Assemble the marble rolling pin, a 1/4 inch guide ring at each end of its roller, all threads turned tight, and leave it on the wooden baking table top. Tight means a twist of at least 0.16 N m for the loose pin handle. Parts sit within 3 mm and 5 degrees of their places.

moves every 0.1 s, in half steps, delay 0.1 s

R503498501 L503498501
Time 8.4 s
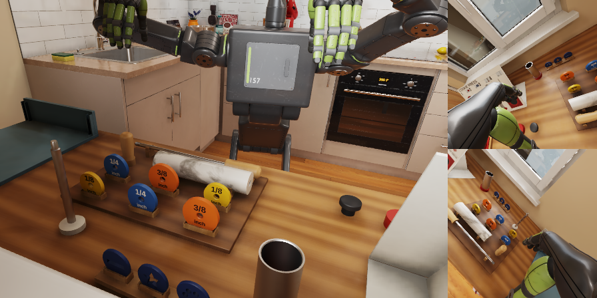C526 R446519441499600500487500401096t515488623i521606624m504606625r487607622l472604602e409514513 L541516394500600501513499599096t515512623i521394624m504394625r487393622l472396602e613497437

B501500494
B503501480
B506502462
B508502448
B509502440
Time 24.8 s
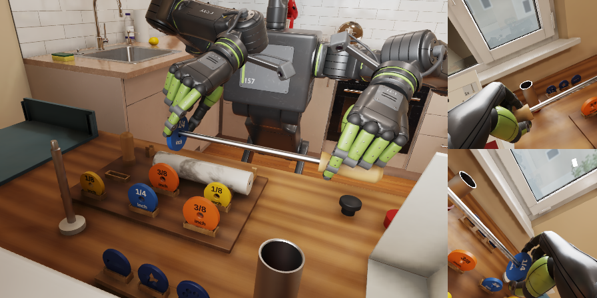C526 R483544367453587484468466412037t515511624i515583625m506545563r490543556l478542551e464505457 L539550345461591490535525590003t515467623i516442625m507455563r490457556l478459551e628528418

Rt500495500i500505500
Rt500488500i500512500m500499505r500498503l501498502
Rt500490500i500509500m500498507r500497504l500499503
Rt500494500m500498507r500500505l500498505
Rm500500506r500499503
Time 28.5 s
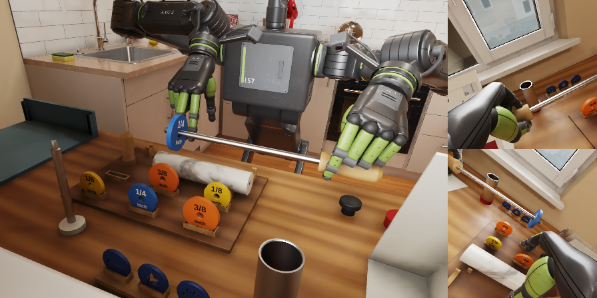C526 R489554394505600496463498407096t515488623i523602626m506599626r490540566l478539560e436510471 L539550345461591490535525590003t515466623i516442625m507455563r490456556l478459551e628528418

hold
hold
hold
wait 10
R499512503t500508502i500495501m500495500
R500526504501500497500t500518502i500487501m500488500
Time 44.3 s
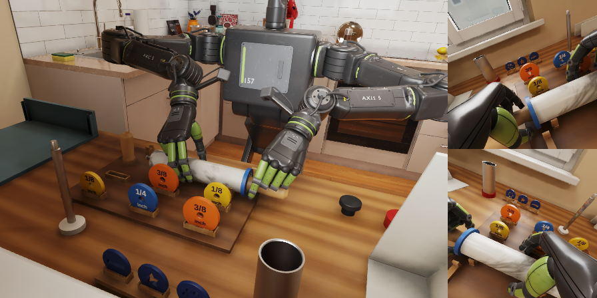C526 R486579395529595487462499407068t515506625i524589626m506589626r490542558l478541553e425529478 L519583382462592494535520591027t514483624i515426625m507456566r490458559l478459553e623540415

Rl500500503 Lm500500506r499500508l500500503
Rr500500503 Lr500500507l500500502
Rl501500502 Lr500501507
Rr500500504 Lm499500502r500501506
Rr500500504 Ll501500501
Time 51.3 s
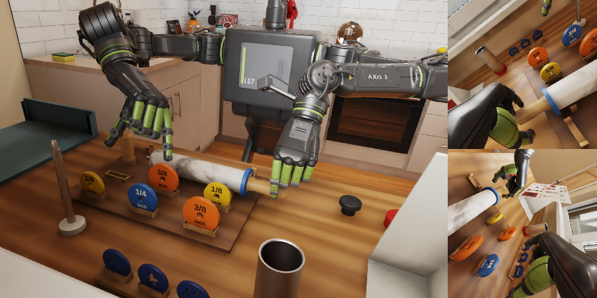C526 R465554366483590461593501464072t515487623i515606624m506543575r490540566l478539560e439525464 L529579380491599505536498593029t515484624i515423625m506456575r490460566l479461560e620529414

R500528504 L498498501
R500544504t500507501i500492501
R498550505i500497500 L498498501498502501500
R500552504
R500548504e494522507
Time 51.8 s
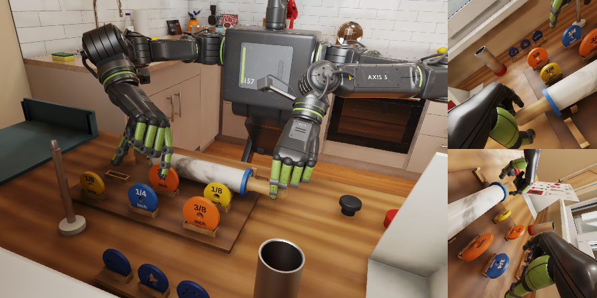C526 R465564367483590461593501464056t515497626i515594626m506543575r490540566l478539560e438530465 L529579379491599505537499593029t515484624i515423625m506456575r490460566l479461560e619529414

R500542504t500501499 L498498501499500498500
R499534503t500501500i500499500
R501532502t500506501i500494501m500500499r500500499l501500499
R501530502t500501500i499500500m500501500r499500500l501500500 L500498500498500501500
R501526504t500504500i500497500m500500499r500500499 L500498500498502501500
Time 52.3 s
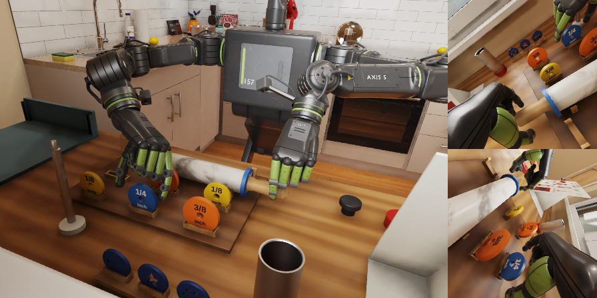C526 R465575367483590461593501464051t515500625i515590626m506543574r490540566l479539559e436536466 L529579379491600504537499593029t515484624i515423625m506456575r490460566l479461560e619529414

R500520504t500508500i500493500m500500497r500500497l500500498
R499510503t500499500i500503500m500500501r500500501l500500501
Rm500500501l500500501 L499498503
R501500502m500500502r500500502
Rt500502499i500498499 Lt500495500i500505500
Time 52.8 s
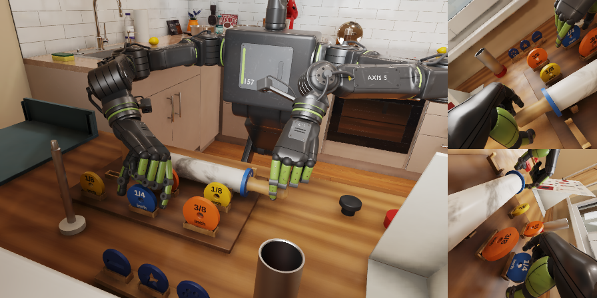C526 R465579367483590461593501464052t515501625i515593626m506544574r490540566l479539560e436538466 L529579379491600504538500593029t515484624i515423625m506456575r490460566l479461560e619529414

hold
Rt500504500i501497500 Li500505500
Rt500506500i500494500 Lt500497500i500504500
Rt500506500 Lt500497500i500504500
Ri500495500 Lt500497500i500504500
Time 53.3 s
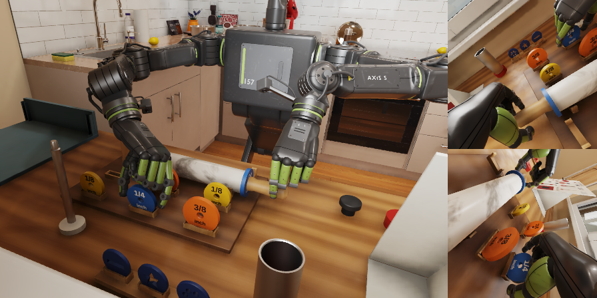C526 R465579367483590461593501464043t515507624i515586625m506543574r490540566l479539560e436538466 L529579379491600504538500593021t515479624i515429625m506456575r490460566l479461560e619529414

Rt500504500i500495500 Lt500497500i500504500
Rt500504500i500495500 Lt500497500i500499500
Rt500500501i500499500 Lt500497500i500499500
Rt500506500i500494500m500500499r500500499l500500499 Lt500497500
Rt500513499i501488499m500500497r500500497l501500497 Lt500497500
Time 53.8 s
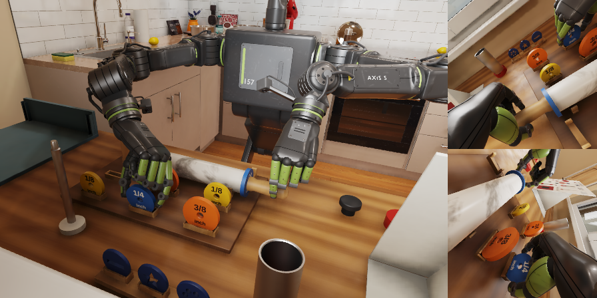C526 R465579367483590461593501464039t515509625i515582625m506543574r490540566l479539560e436538466 L529579379491600504538500593016t516474624i515430625m506456575r490460566l479461560e619529414

Rt501517498i502484498 Lt500497500
Rm500500497r500500497l501501497 Lt499500500i500503500
Rt501517498i501483498m500500497r500500497 Lt500495499i501508499m500500498r500500499l500500499
Rm500500497r500500497l500500498 Lt501489497i502514497m500500497r500500497l500500497
Rm500500497r500500497l500500498 Lt501486496i502516496m500500497
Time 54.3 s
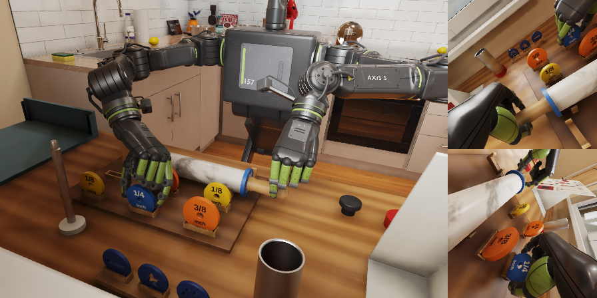C526 R465579367483590461593501464036t515512624i515581625m506544569r490540562l479540556e436538466 L529579379491600504538500593012t515471624i515432626m506456573r490460566l479461559e619529414

Lm500500497r500500497l501500497
Rm500500497r500501497l500501498 Lt501486496i502516495m500500497r500500497
Lm500500497r500500497l500500498
Rm500500497l500501498 Lm500500497r500500497l500500498
Rm500501498r500501499
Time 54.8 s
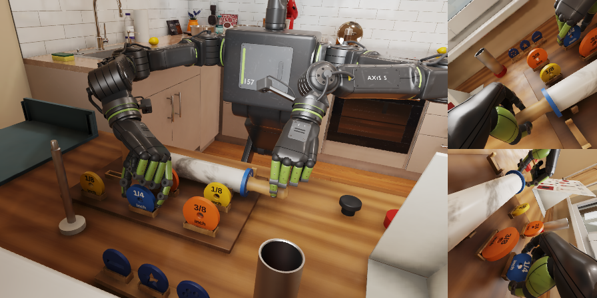C526 R465579367483590461593501464036t515512624i514581625m506544565r490541558l479541553e436538466 L529579379491600504538500593011t515470624i515433625m507456568r490460561l479460555e619529414

R500494504 Li502515496m500500497r500499497l500499498
R500480504
R501462502m500501499r499501499l500501499 Lm500500497l500499498
R500448504500504500500 Lr499499499
R500442511500508500500
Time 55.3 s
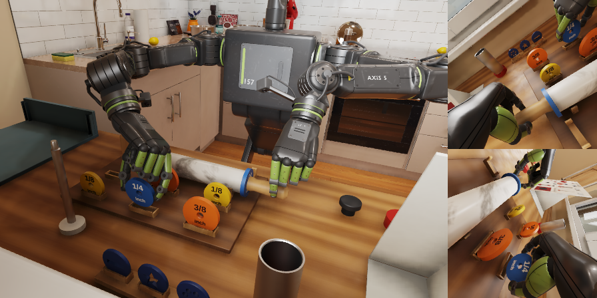C526 R465574367483590461593501463037t515512624i514581625m506545563r490542556l478542551e436537466 L529579379491600504538500593011t515470624i515433625m507456564r491459557l479459552e619529414

R497452520500518500500e480468520 Lm500499499r500499499l500499499
R494466530500528500500e469466531
R493474537500534500500
R495476538500534500500 Lr499498499
R495480538502536499500
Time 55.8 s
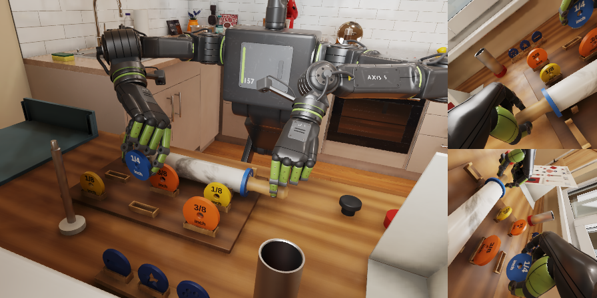C526 R463564373474590465582502443037t515512624i514581625m506545563r490542556l478542551e430528472 L529579379491600504538500593011t515470624i515433625m507455563r490458556l478458551e619529414

R493478539502536499500
R493476539500536500500
R493478539500538500500
R495480536502538499500e494468517
R493484537502538499500
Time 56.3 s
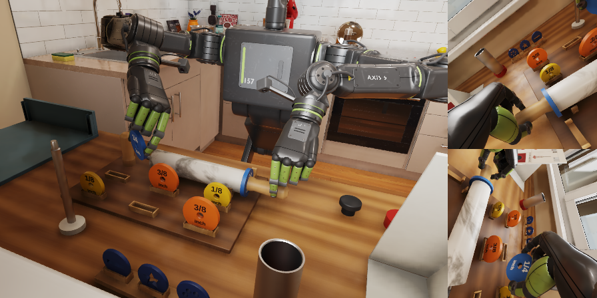C526 R461559384464590476559501419037t515512624i514581625m506545563r490542556l478542551e425520479 L529579379491600504538500593011t515470624i515433625m507455563r490457556l478458551e619529414

R494490534500536500500
R494498534500536500500
R493502533500538500500
R493508533500538500500
R493510533502536499500
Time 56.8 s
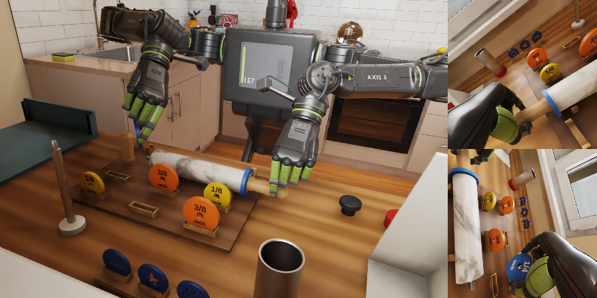C526 R459558393458590489527501404037t515512624i514581625m506545563r490542556l478542551e424515482 L529579379491600504538500593011t515470624i515433625m507455563r490457556l478458551e619529414

R493508533502536499500
R494508534501538502500e510490492
R494510534501538502500e512486491
R493510533500536500500t499517498i502483498r500501500
R492510531500536500500
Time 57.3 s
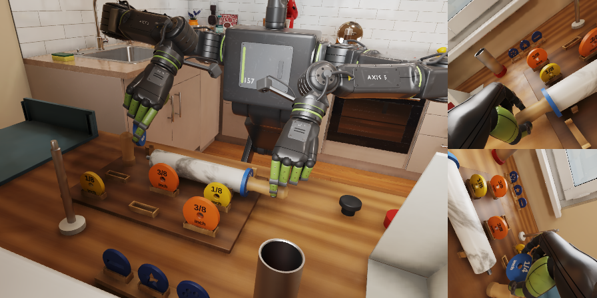C526 R457561402457590503493501400037t515512624i515581625m506545563r490542556l478542551e426513481 L529579379491600504538500593011t515470624i515433625m507455563r490457556l478458551e619529414

R494512528503534501500
R494518524503528501500
R496530517500522500500t502517498
R495540510500516500500
R498546505500510500500
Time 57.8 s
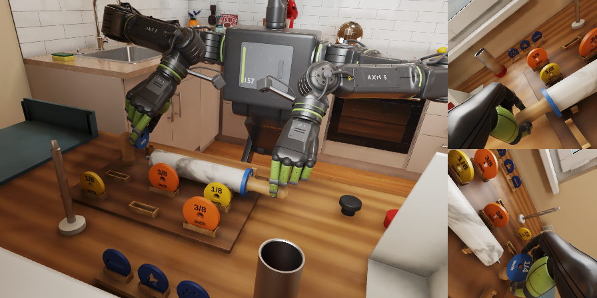C526 R455567408459590514468500405037t514512624i515581625m506545563r490543556l478542551e427514479 L529579379491600504538500593011t515470624i515433625m507455563r490457556l478458551e619529414

R499544503500508500500
R499540503500506500500e505516490
R499532503500506500500
R501516502
hold
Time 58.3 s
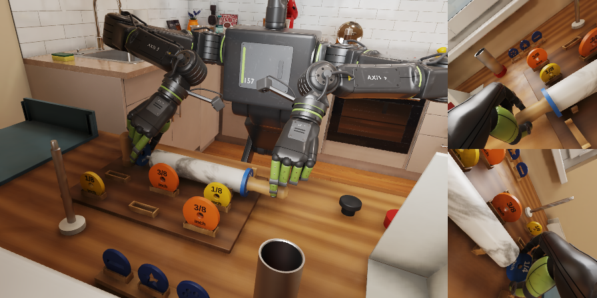C526 R455578408460590517461501408037t514512624i515581625m506545563r490543556l478542551e428519476 L529579379491600504538500593011t515470624i515433625m507455563r490457556l478458551e619529414

hold
R503500501502500506500
R504500499504502511500
R506500498504502511500
R506500498504502509500
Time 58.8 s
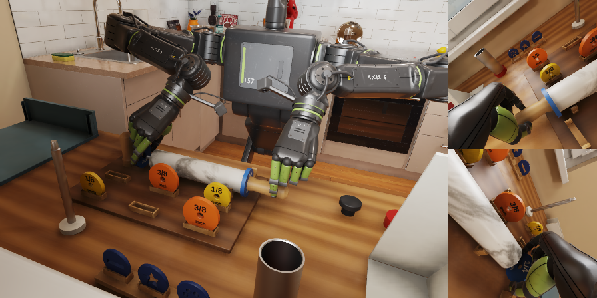C526 R455578408456587520461501408037t514512624i515581625m506545563r490543556l478542551e430519474 L529579379491600504538500593011t515470624i515433625m507455563r490457556l478458551e619529414

R504500499502500506500t502517498
R504498500
R508498499
R512498498
R514498497
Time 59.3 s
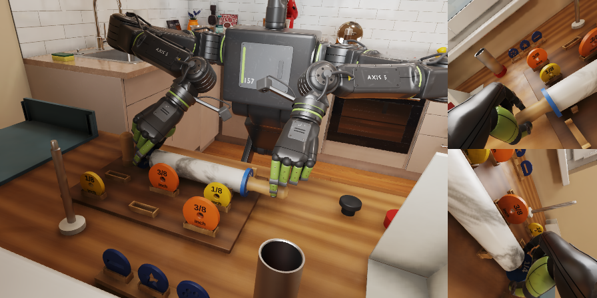C526 R457578407453586521460500408037t515512624i515581625m506545563r490543556l478542551e433519471 L529579379491600504538500593011t515470624i515433625m507455563r490457556l478458551e619529414

R512498498
hold
R503496501
hold
hold
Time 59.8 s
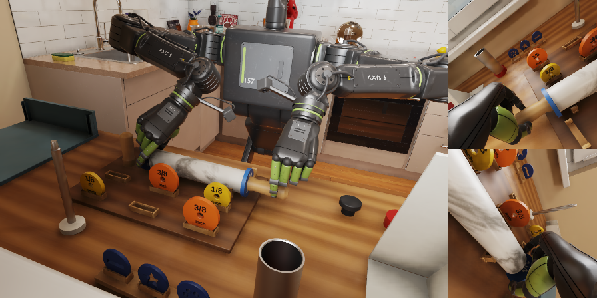C526 R459578406453586521460500408037t515512624i515581625m506545563r490543556l478542551e435519469 L529579379491600504538500593011t515470624i515433625m507455563r490457556l478458551e619529414

R508496499
R516496496500498500500
R519496495500496500500
R516496496t501513499i501488499
R510494498500498500500t500504500i500496500
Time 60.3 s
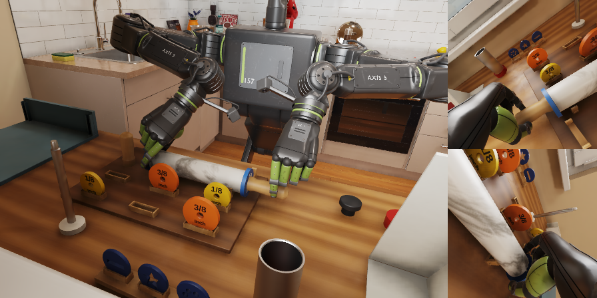C526 R462578405452586520462501408037t515512624i515581625m506545563r490543556l478542551e436519468 L529579379491600504538500593011t515470624i515433625m507455563r490457556l478458551e619529414

Rt500499500i500501500
Rt500497500i500503500
Rt500495500i500504500
Rt500490500i500510500m500499505r500498503l500498504
Rt500493500i500508500m500498507r500497504l500499503
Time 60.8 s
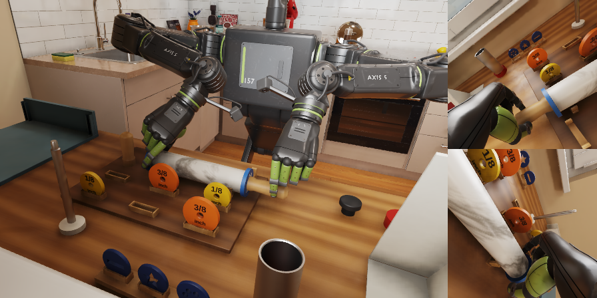C526 R463578404452586520462501407044t515507625i515586626m506545563r490543556l478542551e437519467 L529579379491600504538500593011t515470624i515433625m507455563r490457556l478458551e619529414

Ri500504500m500498507r500498507l501498505
Rm500500506l501500503
Rm500500504r500500504l500500503
Rm500500503l500500502
Rr500500502
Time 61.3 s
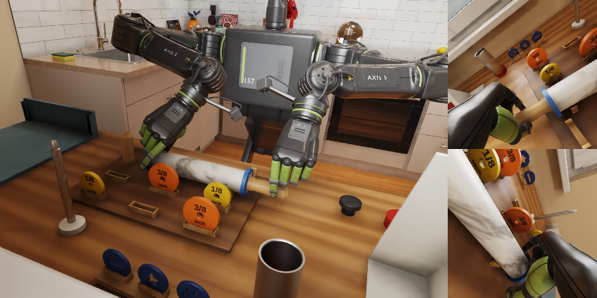C526 R463578404452586520462501407051t515501625i515592626m506543573r490540565l478540557e437519467 L529579379491600504538500593011t515470624i515433625m507455563r490457556l478458551e619529414

Rl501500501
Rl501500501
hold
R499500503l500499501
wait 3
R498480501
R498460501e500476506
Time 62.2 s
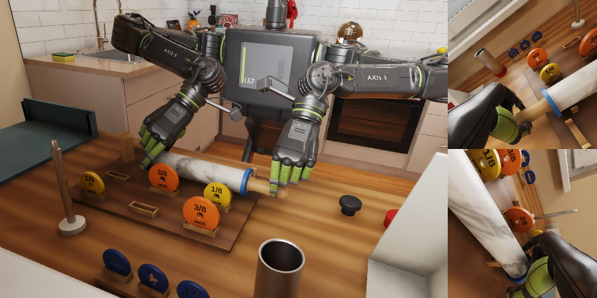C526 R463578404452586520462501407051t515501625i515592626m506543574r490540566l478539559e437519467 L529579379491600504538500593011t515470624i515433625m507455563r490457556l478458551e619529414

R497442503498498501500e498466511
R496434506499494503500t500505500i500495500e497466514
R491444510501486508500t500511500i500489500e492470518
R484460515501478515500t500511500i500489500
R479472517500472517500t500503500i500497500
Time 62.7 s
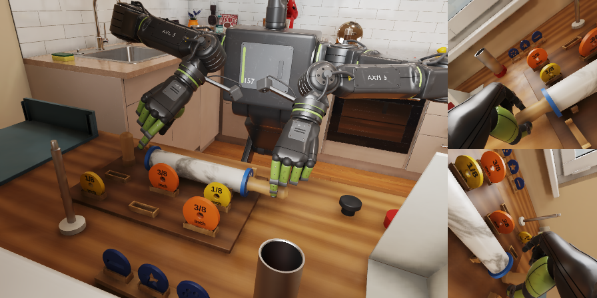C526 R462565405449584517467500406043t515506625i515587626m506543574r490540566l478539559e436512470 L529579379491600504538500593011t515470624i515433625m507455563r490457556l478458551e619529414

R477476517500468517500t500501500i500498500
R476480520500468517500t500502500i501496500
R476482520501468519500t500509499i501489499m500500498r500500498l501500498
R477482519501468519500t500501500i500498500m500501500r501500500l501500500
R477480519500468517500t500499500i500504500m500500501r500500501l500500501
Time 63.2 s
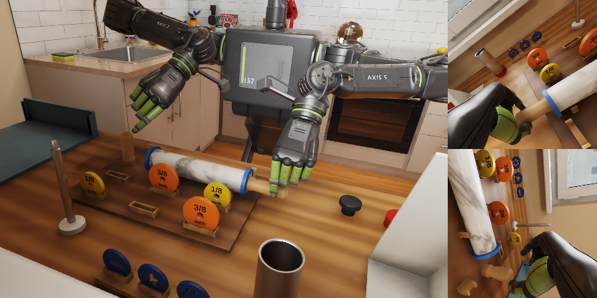C526 R455558409433574501495497400030t515514625i516576625m506543574r490540565l479539559e429508480 L529579379491600504538500593011t515470624i515433625m507455563r490457556l478458551e619529414

R477484517499472515500i499506500r500500501e472492545
R480486516501474515500
R485488512500480511500
R490490508500488506500
hold
